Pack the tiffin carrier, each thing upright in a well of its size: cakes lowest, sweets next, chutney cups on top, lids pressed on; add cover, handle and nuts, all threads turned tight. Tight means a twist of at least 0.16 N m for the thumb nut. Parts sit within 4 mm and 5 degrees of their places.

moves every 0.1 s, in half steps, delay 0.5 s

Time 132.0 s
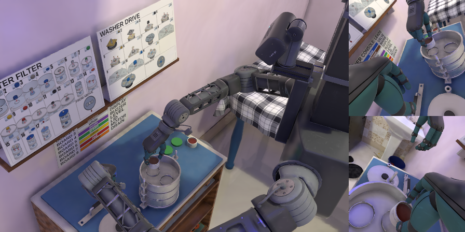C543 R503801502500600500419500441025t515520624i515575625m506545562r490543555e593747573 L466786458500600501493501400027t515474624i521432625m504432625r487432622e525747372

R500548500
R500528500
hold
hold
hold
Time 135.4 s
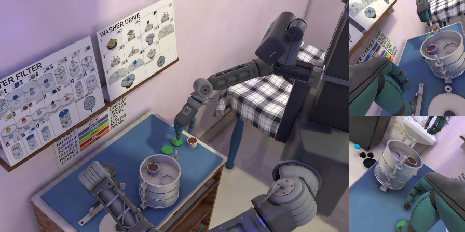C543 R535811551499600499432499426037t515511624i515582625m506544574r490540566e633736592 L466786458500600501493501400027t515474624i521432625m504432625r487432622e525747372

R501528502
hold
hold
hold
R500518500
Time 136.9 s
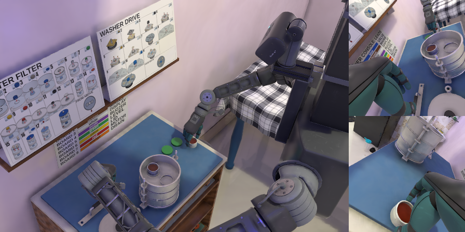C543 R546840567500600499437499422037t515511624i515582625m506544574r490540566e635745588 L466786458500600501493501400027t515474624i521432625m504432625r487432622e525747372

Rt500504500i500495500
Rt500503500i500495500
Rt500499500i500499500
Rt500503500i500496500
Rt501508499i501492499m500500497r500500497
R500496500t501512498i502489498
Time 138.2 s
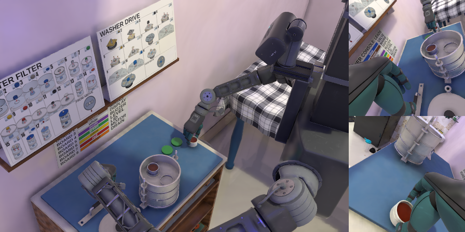C543 R546836567499600499437499422026t515518624i516574625m506544571r490540563e635744589 L466787457500600501493501400027t515474624i521432625m504432625r487432622e525747372

R504438413499504498500
R506464393m500500497r500501498
R508482386498504501500
R505492385498506501500
R505494385e465520495
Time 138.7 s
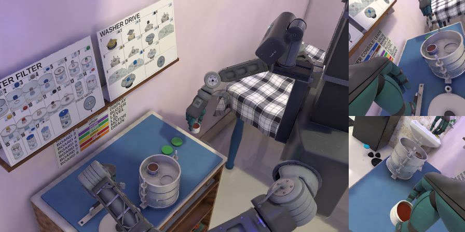C543 R546810563499600499437499422026t515518625i515574625m506544566r490541558e642731593 L466786458500600501493501400027t515474624i521432625m504432625r487432622e525747372

R494492385500504500500
R482490388500506500500
R463492394498506501500
R447492401498506501500
R428490413
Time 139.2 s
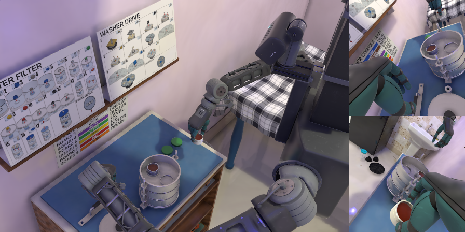C543 R547803536499600499434499425026t515518625i515574625m506544563r490542556e641731593 L466786458500600501493501400027t515474624i521432625m504432625r487432622e525747372

R417488423500504500500
R414492432500506500500e402526449
R422496440
R436506451
R452514464500502500500
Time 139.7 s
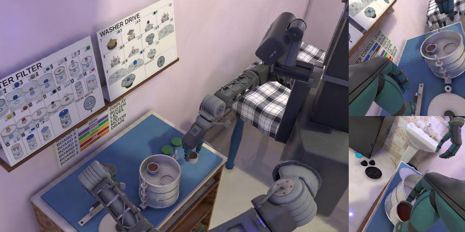C543 R539800508499600499431498428026t515518625i515574625m506544563r490542556e624742589 L466786458500600501493501400027t515474624i521432625m504432625r487432622e525747372

R474512481
hold
hold
hold
hold
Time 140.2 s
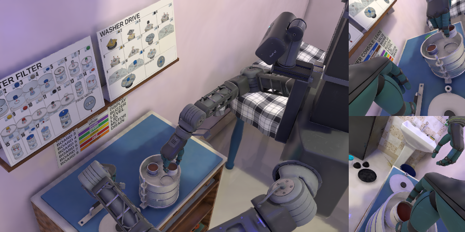C543 R519800492499600499428499430026t515518625i515574625m506544563r490542556e601749576 L466786458500600501493501400027t515474624i521432625m504432625r487432622e525747372

hold
R498516501
R499534503
R499546503
R500546500
R498540501
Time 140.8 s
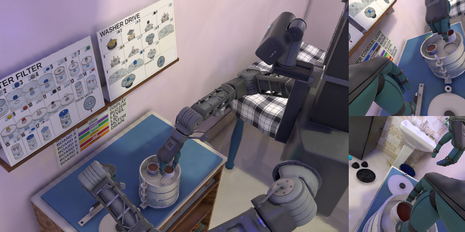C543 R517801491499600499428498431026t515518625i515574625m506544563r490542556e598750573 L466786458500600501493501400027t515474624i521432625m504432625r487432622e525747372

R500530500
R500518500
hold
hold
hold
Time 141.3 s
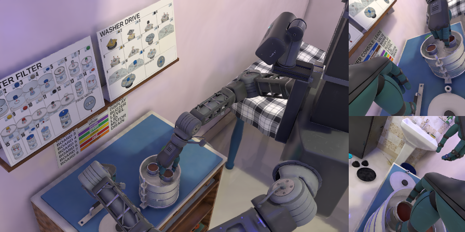C543 R517809491499600499428499431026t515518625i515574625m506544563r490542556e599753572 L466786458500600501493501400027t515474624i521432625m504432625r487432622e525747372

Rt500506499i500494499m500501500
Rt501500500i500499500m500500501
Rt500498500i500502500m500499500
Rt500496500i500504500m500499500
Rt500490500i500510500m500500502r500499502
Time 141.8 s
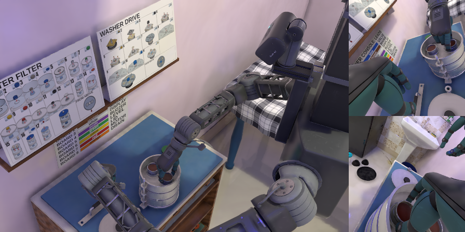C543 R517813491499600499428499431026t515518625i515574625m506544563r490542556e599755571 L466786458500600501493501400027t515474624i521432625m504432625r487432622e525747372

Ri500510500m500500506r500499505
Rt500494500i500507500r500498507
Rt500499500m500500506
Rm500500505r500500505
Rm500500504r500500503
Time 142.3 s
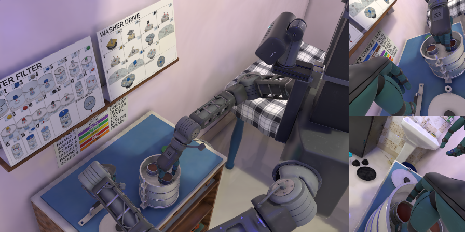C543 R517813491499600499428499431031t515515625i515578625m506543563r490542556e599755571 L466786458500600501493501400027t515474624i521432625m504432625r487432622e525747372

R500484500m500500503
R500456500r500500501
R499428513500504500500
R499410533500510500500
R500420561500518500500e519456540
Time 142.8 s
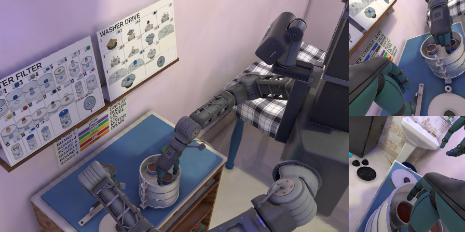C543 R517813491499600499428498431042t515508625i515586625m506543572r490540564e599755571 L466786458500600501493501400027t515474624i521432625m504432625r487432622e525747372

R500448585499526498500
R499480605501530497500
R501502613501532497500
R501512613502534499500
R499514614502534499500
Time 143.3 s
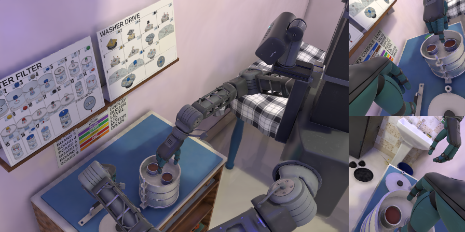C543 R517798495499600498425498434042t515508625i515586625m506543574r490540566e599750575 L466786458500600501493501400027t515474624i521432625m504432625r487432622e525747372

R500514611500534500500
R499514614500532500500
R501528608502532499500
R500546600502530499500
R498572577502524499500
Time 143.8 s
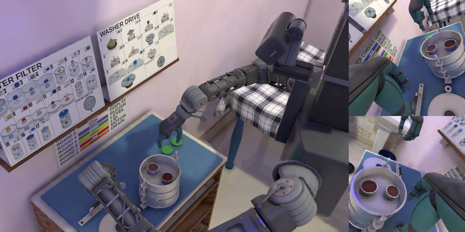C543 R517795523500600499409500458042t515508625i515586625m506543574r490540566e612744585 L466786458500600501493501400027t515474624i521432625m504432625r487432622e525747372

R499592553500516500500e506518493
R500606526500508500500
R500612511
R502604499
R501584497
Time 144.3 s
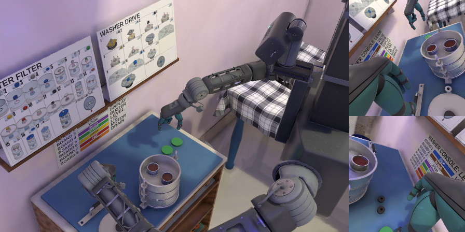C543 R517803550501600500401501484042t515508625i515586625m506543574r490540566e623741589 L466786458500600501493501400027t515474624i521432625m504432625r487432622e525747372

R500554500
R500526500
hold
hold
hold
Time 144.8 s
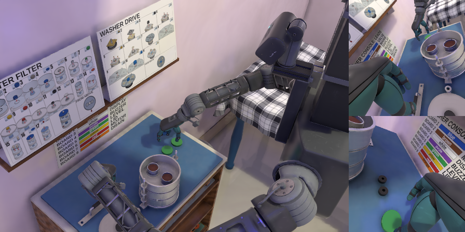C543 R517830555501600500401501489042t515508625i515586625m506543574r490540566e623749585 L466786458500600501493501400027t515474624i521432625m504432625r487432622e525747372

hold
R498518501
R498536501
R500544500
R498538501
R498524501
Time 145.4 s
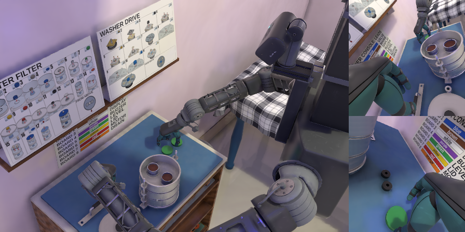C543 R517835555501600500401501489042t515508625i515586625m506543574r490540566e622752583 L466786458500600501493501400027t515474624i521432625m504432625r487432622e525747372

hold
hold
Rt500502500i501496500
Rt500509500i501490500m500500497r500500498
Rt500515499i501484499r500500497
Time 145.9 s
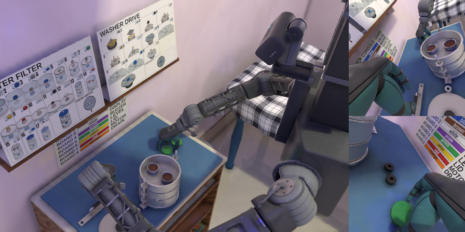C543 R517843555501600500401501489042t515508625i515586625m506543574r490540566e620756580 L466786458500600501493501400027t515474624i521432625m504432625r487432622e525747372

Rt501518498i502482498m500500497
R503496501t501517497i501483497m500500497r500500497
R501474502t501517497i501482497m500500497r500500497
R500446500t501517497i501482497m500500497
R498416501m500500497r500500497e511462526
R499400498m500500497e510456528
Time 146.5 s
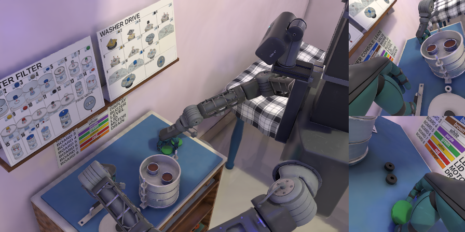C543 R517843555501600500401501489032t515514625i515578625m506543572r490540564e620756580 L466786458500600501493501400027t515474624i521432625m504432625r487432622e525747372

R496394491500498500500
R493396479500494500500m500500497r500501498
R487408455500486500500
R482424434499480498500
R477450412499476498500m500501499r500501499
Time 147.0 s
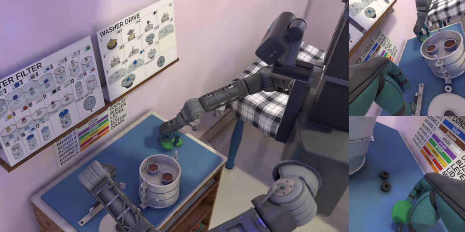C543 R517831555500600500401500489030t515516624i515578625m506543567r490540559e622752583 L466786458500600501493501400027t515474624i521432625m504432625r487432622e525747372

R473468401500472500500
R473480396500470500500e439508474
R471484397499470498500m500501499r500501499e435506471
R470484400498472501500
R472486399498472501500
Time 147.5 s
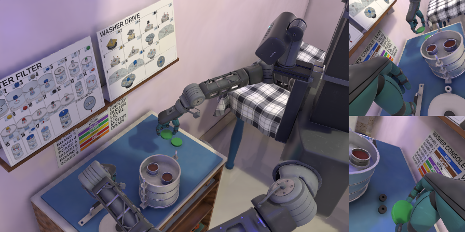C543 R514808545501600500402501479030t515516624i515578625m506544564r490541557e620744587 L466786458500600501493501400027t515474624i521432625m504432625r487432622e525747372

R476488404500472500500
R477490412500474500500
R483508440500484500500
R491526469500492500500
R498524490
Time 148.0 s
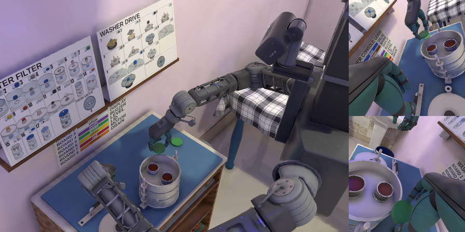C543 R506802519500600500411500455031t515516624i515578625m506545562r490543556e605747580 L466786458500600501493501400027t515474624i521432625m504432625r487432622e525747372

hold
hold
hold
R503516501498500501500
R503528501
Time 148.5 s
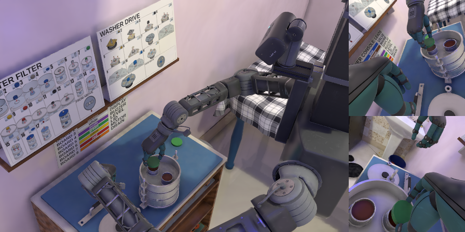C543 R502804503501600500419501441031t515516624i515578625m506545562r490543556e594749571 L466786458500600501493501400027t515474624i521432625m504432625r487432622e525747372

R503524501
hold
hold
hold
R499510498497500499500
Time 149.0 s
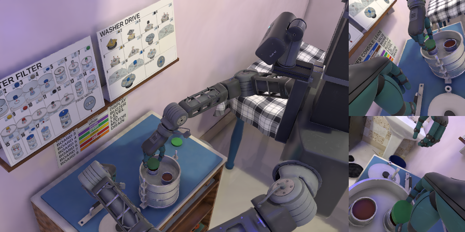C543 R502806502500600499419500441031t515516624i515578625m506545562r490543556e594750571 L466786458500600501493501400027t515474624i521432625m504432625r487432622e525747372

R499518498
R500514500498500501500
hold
hold
hold
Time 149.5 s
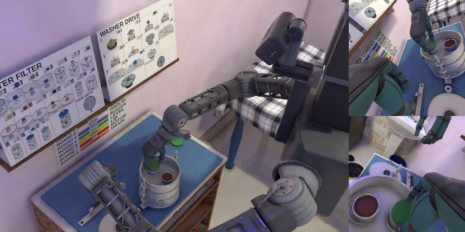C543 R502808502500600499419500441031t515516624i515578625m506545562r490543556e594752570 L466786458500600501493501400027t515474624i521432625m504432625r487432622e525747372

R501488502
R501470502e495482509
R500452500
R500446500
R500450500
R500458500
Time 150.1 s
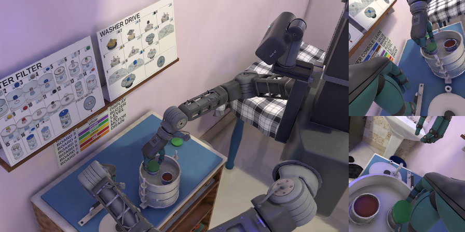C543 R502810502500600498419499441031t515515624i515577625m506545562r490543556e595752570 L466786458500600501493501400027t515474624i521432625m504432625r487432622e525747372

R500476500
R500490500
hold
hold
hold
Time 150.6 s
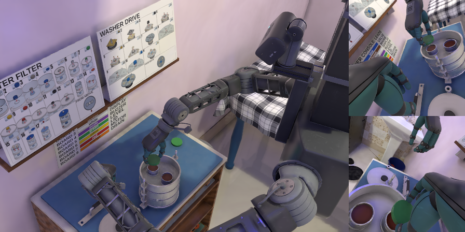C543 R502798502500600498419499441031t515515624i515577625m506545562r490543556e594748572 L466786458500600501493501400027t515474624i521432625m504432625r487432622e525747372

hold
R500526500
R498552501503500501500
R499564498
R499554498503500501500
R500532500
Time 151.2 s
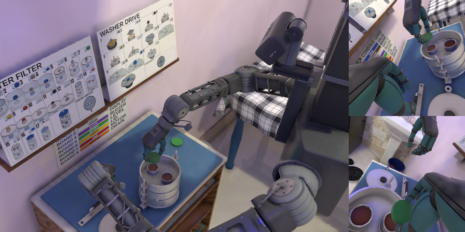C543 R502796502500600498419499441031t515515624i515577625m506545562r490543556e593747573 L466786458500600501493501400027t515474624i521432625m504432625r487432622e525747372

hold
R500500500
Rt500517498
R500502500
R500510500
